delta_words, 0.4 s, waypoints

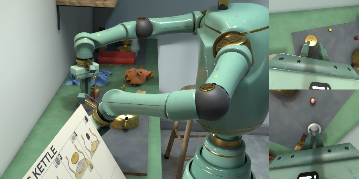R -184 588 1323, 0 100 1, -75 1 -66, 11. L -156 597 983, -57 76 31, 48 0 88, 30. Base. Camera 681, 1 39 92, 100 -4 0

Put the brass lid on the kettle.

R left 2 down 4 tipaway 0 close 5 L left 12 down 14 near 6 cw 1 tipleft 1 B500500500
